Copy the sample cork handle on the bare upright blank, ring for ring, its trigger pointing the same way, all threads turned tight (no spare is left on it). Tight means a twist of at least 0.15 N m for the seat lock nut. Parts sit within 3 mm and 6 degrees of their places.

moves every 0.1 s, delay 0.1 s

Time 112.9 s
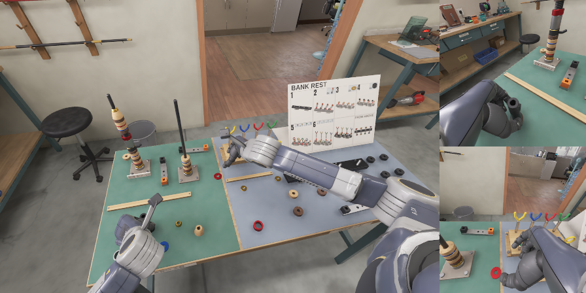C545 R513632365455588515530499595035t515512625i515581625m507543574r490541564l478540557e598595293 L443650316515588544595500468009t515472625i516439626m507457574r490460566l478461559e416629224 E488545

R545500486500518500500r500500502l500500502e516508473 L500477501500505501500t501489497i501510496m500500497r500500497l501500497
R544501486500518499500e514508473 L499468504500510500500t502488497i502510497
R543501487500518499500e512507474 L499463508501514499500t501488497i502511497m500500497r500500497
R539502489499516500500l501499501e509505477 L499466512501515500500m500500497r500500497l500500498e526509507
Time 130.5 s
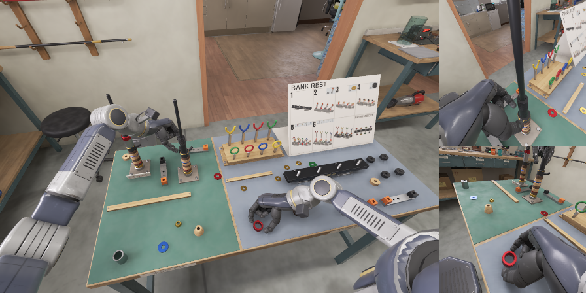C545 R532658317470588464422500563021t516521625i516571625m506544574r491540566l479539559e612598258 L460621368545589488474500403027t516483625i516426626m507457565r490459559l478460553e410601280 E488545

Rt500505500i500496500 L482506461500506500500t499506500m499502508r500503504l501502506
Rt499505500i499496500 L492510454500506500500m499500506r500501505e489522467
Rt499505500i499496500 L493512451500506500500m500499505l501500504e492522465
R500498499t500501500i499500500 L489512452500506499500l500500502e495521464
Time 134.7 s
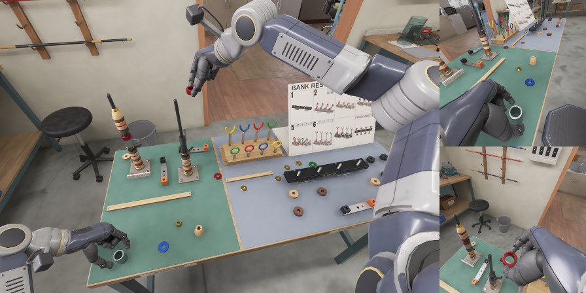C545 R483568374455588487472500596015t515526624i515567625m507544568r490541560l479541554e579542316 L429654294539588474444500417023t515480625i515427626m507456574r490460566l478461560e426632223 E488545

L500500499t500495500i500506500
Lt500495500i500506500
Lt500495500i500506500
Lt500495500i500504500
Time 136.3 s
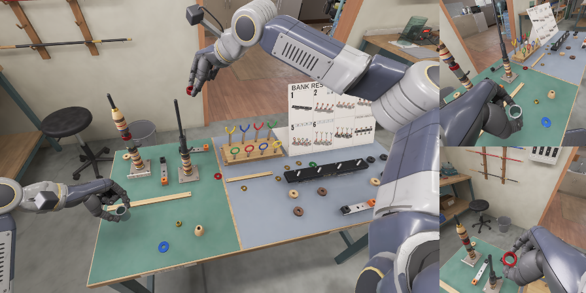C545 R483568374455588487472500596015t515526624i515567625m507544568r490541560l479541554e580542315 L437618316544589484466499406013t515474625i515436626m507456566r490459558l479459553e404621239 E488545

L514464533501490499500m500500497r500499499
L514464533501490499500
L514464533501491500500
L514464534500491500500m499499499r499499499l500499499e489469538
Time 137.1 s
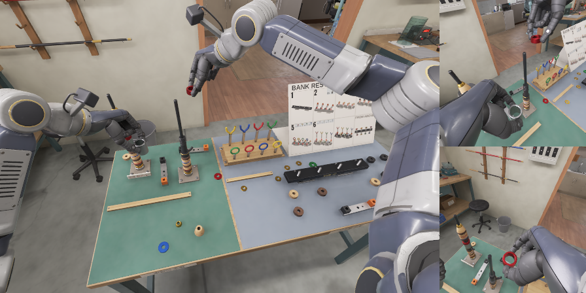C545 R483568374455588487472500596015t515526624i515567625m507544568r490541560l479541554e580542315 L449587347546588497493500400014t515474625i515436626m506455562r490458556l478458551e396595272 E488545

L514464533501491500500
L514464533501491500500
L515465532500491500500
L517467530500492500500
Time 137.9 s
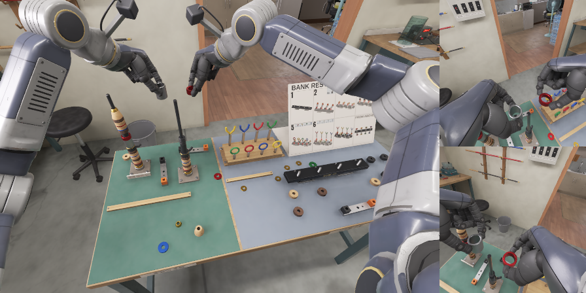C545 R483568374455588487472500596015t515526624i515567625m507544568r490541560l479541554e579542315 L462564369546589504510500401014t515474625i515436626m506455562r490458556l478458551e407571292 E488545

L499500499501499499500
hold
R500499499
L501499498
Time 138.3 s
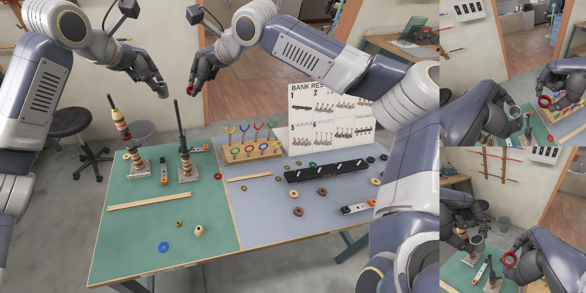C545 R483568374455588487472500596015t515526624i515567625m507544568r490541560l479541554e580542315 L462564369547588505511500401014t515474625i515436626m506455562r490458556l478458551e407571292 E488545

L506499499
L512500500
Rt502506499 L515500501
L515501501
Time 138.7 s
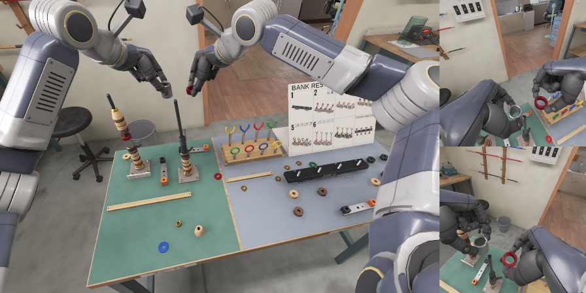C545 R483568374455588487472500596015t515526624i515567625m507544568r490541560l479541554e580542315 L466564370547588505511500401014t515474625i515436626m506455562r490458556l478458551e409571293 E488545

L510502500
L506504500
Rt500505499 L502506499
L500508498t502486496r500499500
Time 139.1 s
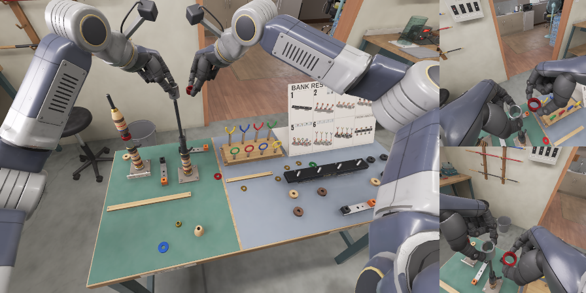C545 R483568374455588487472500596015t516526624i515567625m507544568r490541560l479541554e579542315 L469567370547588505511500401014t515474625i515436626m506455562r490458556l478458551e411572294 E488545

L500509498
L500511499
L500518499
L500527499e497516494
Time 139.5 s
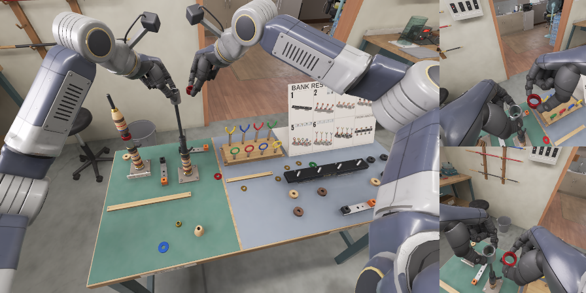C545 R483568374455588487472500596015t516526624i515567625m507544568r490541560l479541554e579542315 L469572370547588505511500401013t516474624i515436626m506455562r490457556l478458551e410577292 E488545

L500535499
L499541498
Rt499505499 L499543498
L500541499
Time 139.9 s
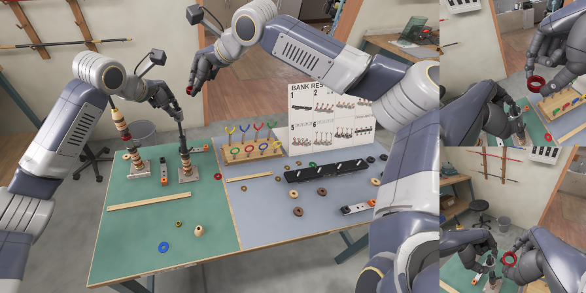C545 R483568374455588487472500596015t516526624i515567625m507544568r490541560l479541554e580542315 L469590370547588505511500401013t516474624i515435626m506455562r490457556l478458551e409588288 E488545

L500533499e499518490
L500524499
L500516498
L500510498
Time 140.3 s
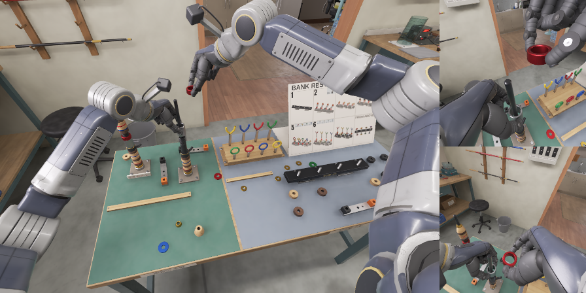C545 R483568374455588487472500596015t515526624i515567625m507544568r490541560l479541554e580542315 L469601370547588505511500401013t516474624i515435626m506455562r490457556l478458551e409594284 E488545

L500507499
L500507499
L500511499
L500516499
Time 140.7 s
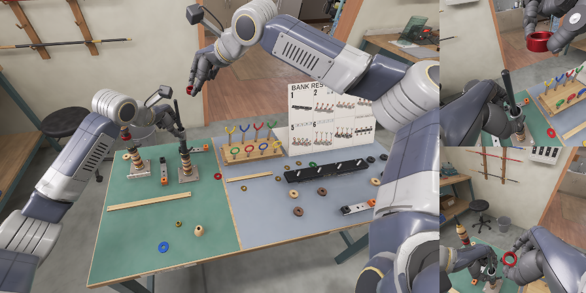C545 R483568374455588487472500596015t515526624i515567625m507544568r490541560l479541554e579542315 L469605371547588505511500401013t516474624i515435626m506455562r490457556l478458551e409597283 E488545

L499522499
L499527499
L500525499
L501519498
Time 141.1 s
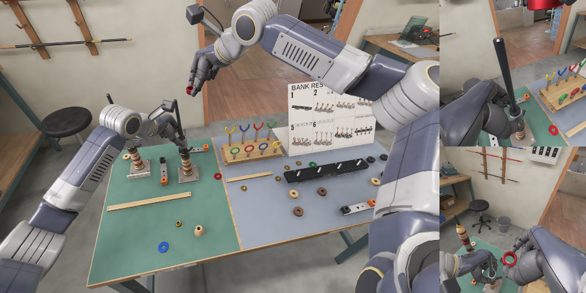C545 R483568374455588487472500596015t515526624i515567625m507544568r490541560l479541554e579542315 L469616371547588505511500401013t516474624i515436626m506455562r490457556l478458551e410602279 E488545

L500512498e499503497
L500507499
hold
hold
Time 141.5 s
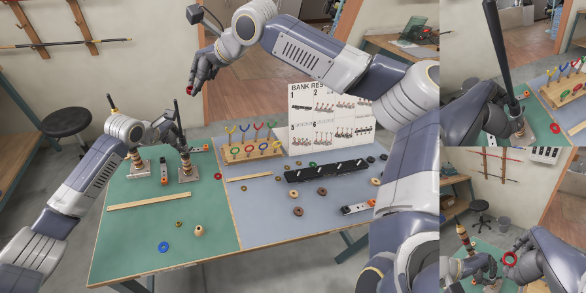C545 R483568374455588487472500596015t515526624i515567625m507544568r490541560l479541554e579542315 L469620371547588505511500401013t516474624i515436626m506455562r490457556l478458551e410604278 E488545

hold
R490500495 L499499498t501493499i501507499
R479501492 L496499498t500501500i500501500
R474501491e482495506 L487497497t500502500i500499500
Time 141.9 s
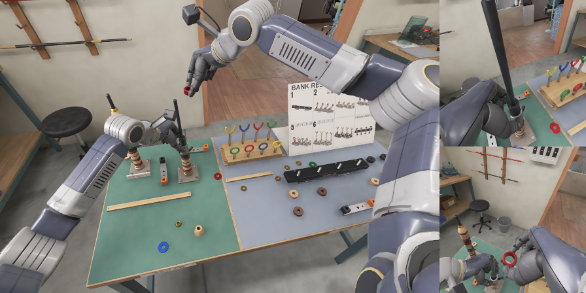C545 R477568372455588487472500596015t515526624i515567625m507544568r490541560l479541554e576542316 L468620370547588505511500401015t516475625i515435626m506455562r490457556l478458551e409604277 E488545

R475501491e483495505 L478496495t500503500i500498500
R483502493e487498504 L479497494502495496500t500503500i500496500
R492504496 L486499493505490492500t500510500i500487500m500501505r500502503l500502504
R498506498 L490500493506488490500t499510500i500487500m500501504r500503504l500501503
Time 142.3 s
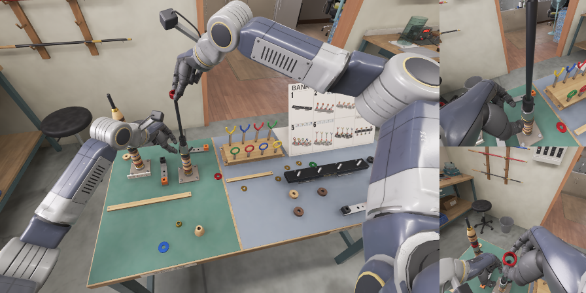C545 R471570371455588487473500596015t515526624i515567625m507544568r490541560l479541554e572540318 L461619369553584514521504402025t516481625i515427626m506456565r490458558l478459552e408608271 E488545

R500507498 L492501493506488490500m500502508r500502506l501502506
R501509499 L493502493506488490500m500501507l501500503
R501512499 L493503492506488490500m500500506r500500503l500500503
R500519499 L494505491506488490500m500499504r500500502l500500502
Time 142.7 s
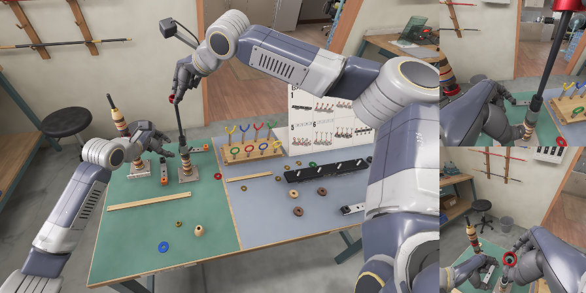C545 R471574371455588487472500596015t515526624i515567625m507544568r490541560l479541554e572542318 L457620367560574530537507407033t515487625i515420626m506457572r490460563l478460556e411618260 E488545

R500526499e502512502 L496506490506488490500r500500502
R501535499e503515502 L498506490506487489500r500500502
R501541499e501519503 L500507490506487489500r500500502l501500501
R501543499e500520503 L501507491505488490500
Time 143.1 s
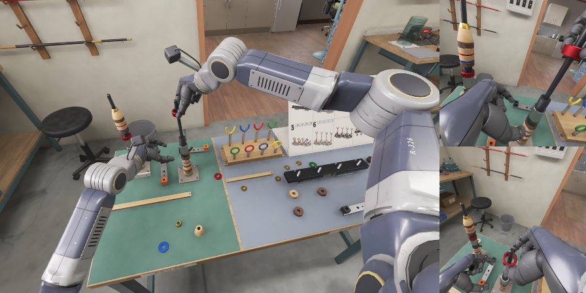C545 R471591371455588487472500596015t515526624i515567625m507544568r490541560l479541554e573549319 L456623363564559550557507418034t515487625i515420626m506456574r490460565l479460558e421628248 E488545

R501541499e501521502 L501507491505488490500
R500534498e499518502 L502508491506488490500l500501501
R500525498e497513502 L503508490506488490500
R500515499 L504508490506488490500
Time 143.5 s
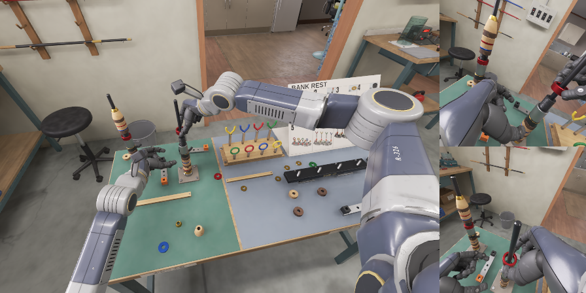C545 R471604370455588487472500596015t515526624i515567625m507544568r490541560l479541554e574556320 L457625361562546563570504429034t515487625i515420626m506456574r490460566l479461559e433633237 E488545

R500509499 L505509491506488491500
R500508499 L510510496504493494500
R500508499 L513509501
R500510500 L508506502
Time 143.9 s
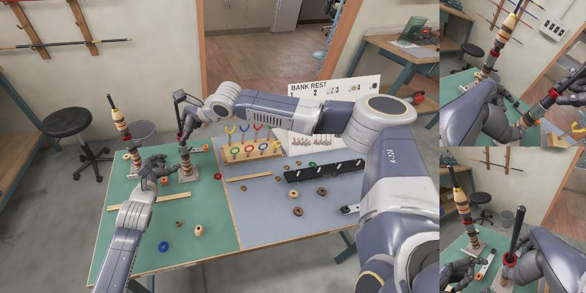C545 R471608371455588487472500596015t515526624i515567625m507544568r490541560l479541554e574559320 L460629360558537572578500437034t515487625i515420626m506456574r490460566l478461560e439634232 E488545

R500512499
R500510498
R500506498 L500499498
hold
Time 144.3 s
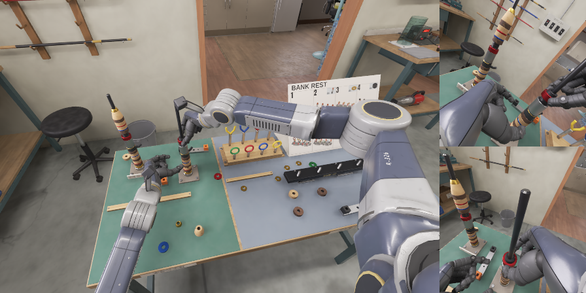C545 R471613371455588487472500596015t515526624i515567625m507544568r490541560l479541554e574561320 L461630360558537572578500437034t515487625i515420626m506456574r490460566l478461560e439634232 E488545

hold
R500500499
hold
L501500500t500496500i500505500
L506500507t500495500
L512499514t500495500i500506500
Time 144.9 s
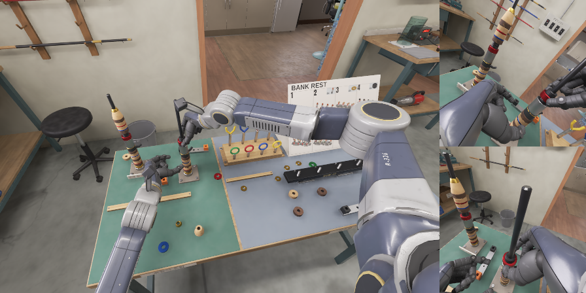C545 R471613371455588487472500596015t515526624i515567625m507544568r490541560l479541554e573562320 L462630361558537572578500437029t515484625i515423626m506456574r490460566l478461560e438634233 E488545

L515499518t500496500i500508500
L514500518t500496500
L511499513t500496500i500508499
L507498508t500495500i500508499
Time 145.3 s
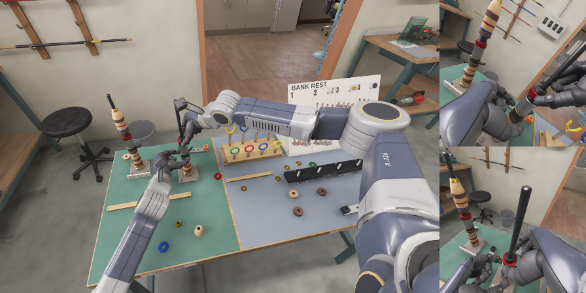C545 R471613371455588487472500596015t515526624i515567625m507544568r490541560l479541554e573561320 L468630369558537572578500437020t515479625i515432626m506456574r490460566l478461560e435632243 E488545

Lt500495500
Rt500506499i501493499m500500499 Lt500495500i500501500
Rt499508498i501492498m500500498r500501499 Lt500494500
Rt500509498i502491498m500500497r500501498l500500499 Lt500496499i500506499
Rt500505499i501495499m500501498 Lt500492498i501512497m500500498r500500498l501500498
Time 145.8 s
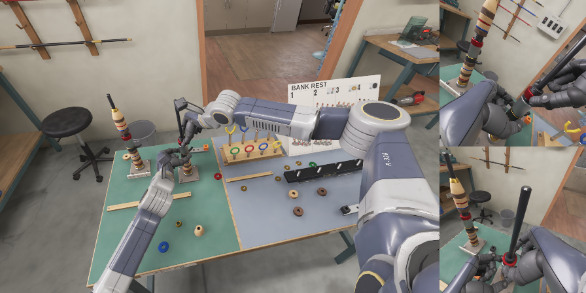C545 R471613371455588487473500596015t515526624i515567625m507544566r490542559l479541554e574561320 L469630369558537572578500437015t515475625i515433626m506456574r490460566l478461560e435632244 E488545

Rm500501500r500500499 L500500500499501500500t501487496i503518495m500500497r500500497
Rm500500501r500500501 L500500500499507500500i503517495m500500497l501500497
Rm500500502l500500501 L499500501500514500500t501485496i503517495m500500497r500500497e480496504
L499499502501517500500m500500497r500500497l501500497
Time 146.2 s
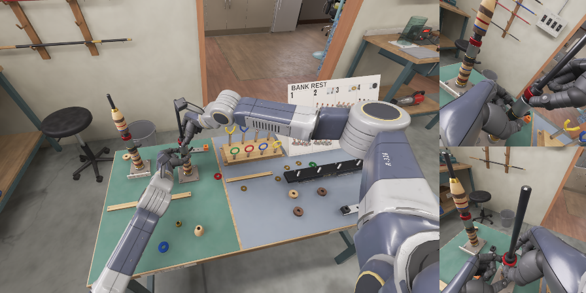C545 R471613371455588487473500596015t516526624i515567625m507544566r490542559l478541553e573562320 L469630370563538568573500432013t515474624i516435626m506456571r490460563l479461557e431631245 E488545

Rt499506499i501494499m500500501 L499498502500518500500m500500497
Rt498507498i501493498 L500498502500518500500i502516495m500500497r500500497l500500498
Rt498508498i501492498m500500499r500500499l501500499 L501498501500518500500m500500497l500500498
Rt498509498i501491498m500500497r500501498l501500498 L501499501500516500500
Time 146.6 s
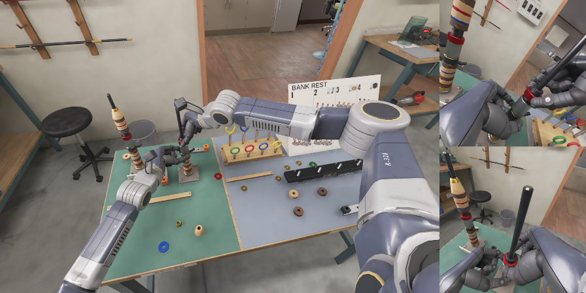C545 R471613371455588487473500596015t517526624i515567625m507544567r490542559l478541554e574561320 L469629370579538549553500415014t515474624i516435626m506456568r490460560l479461554e412623251 E488545

Rt498510498i501490498l500501498 L504498500500515499500m500500497r500499498l500499498
Rt497512497i501489497m500501498r500501498 L504500500500513499500e446426540
Rm500501499 L504501500499510500500e459409550
Ri502489497l500500499 L499500499499508500500t501487497m500499498r500499499l500499499e480406552
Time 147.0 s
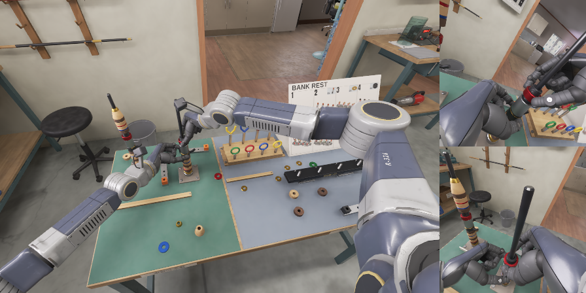C545 R471613370455588487473500596015t517526624i515566625m507545563r490543557l478542552e574561320 L470630370587537531533501406013t516474624i516435625m506456564r490459558l479460552e392594267 E488545

Rm500500499 L498500499499508500500
L499499500499508501500
L500499499499506501500t500484496r499499499l500499499
hold
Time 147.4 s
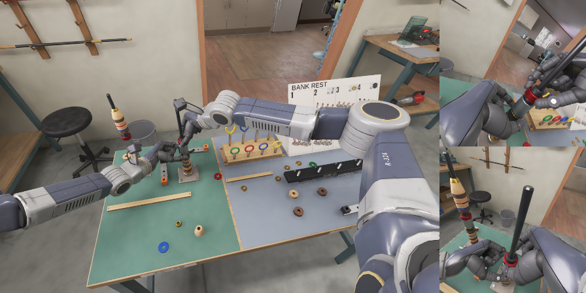C545 R470613370454588487473500596015t517526624i515566625m507545563r490543556l478542551e574561320 L468630370590538522523500403015t516476625i516436625m506455563r490458557l478459551e392570280 E488545

hold
L501499497500500500500
R502499499500502500500t496515496i502486496e498495501
R502500499500506500500i502485496r500500499e497493502
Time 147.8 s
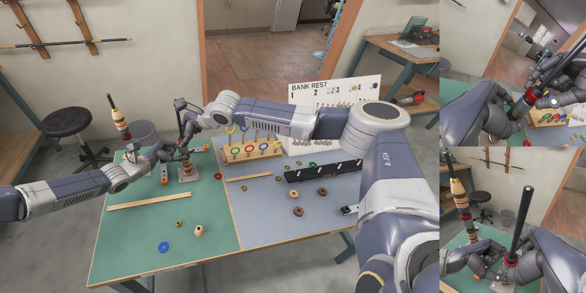C545 R470613370454588487473500596015t517526624i515566625m507545563r490543556l478542551e574560320 L468629370590538521523500403015t516475625i516436625m506455563r490458556l478458551e392570280 E488545

R503500498500514500500t496516496
R503500497500523500500 L501500498
R502501496500531500500
R502501497500536500500
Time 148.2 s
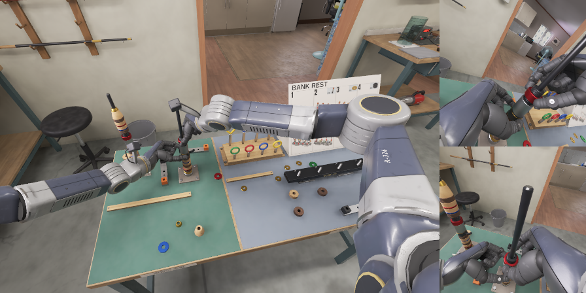C545 R470613370452588502505500600014t515527624i515567625m507545563r490543556l478542551e569558321 L469629370590538521523500403014t516475625i516436625m506455563r490458556l478458551e392570280 E488545

R502501496500538501500e462502508
R501501496501539501500e456500507
R501501496501539500500e451503504
R501501496501539500500e448505501
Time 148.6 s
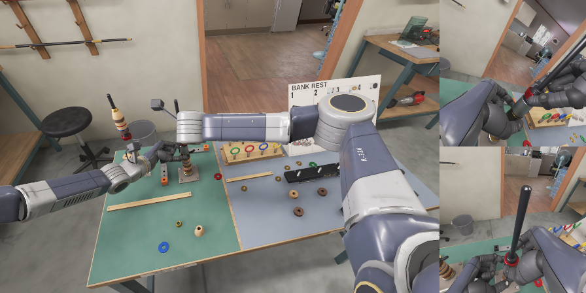C545 R470613370458587526552500585014t515527624i515567625m507545563r490543556l478542551e552560324 L469630370590538521523500403014t516475625i516436625m506455563r490458556l478458551e392570280 E488545

R500501496500539500500e446506497
R500501496500536500500
R500501496500523500500
Rt500515496i502484495
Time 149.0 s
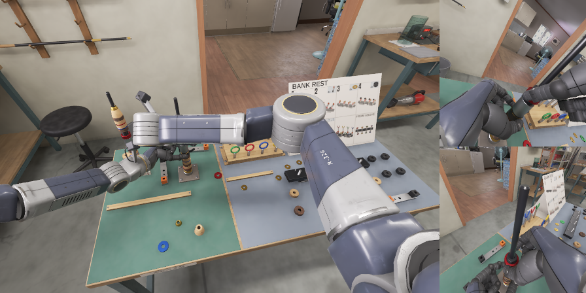C545 R470612370477586545589500545014t514527624i515566625m507545563r490543556l478542551e534560322 L469628370590538521523500403015t516475625i516436625m506455563r490458556l478458551e392569280 E488545

hold
R502501497500500499500
Rt500511497i502488496
R502501498500496500500t500504499i501496499
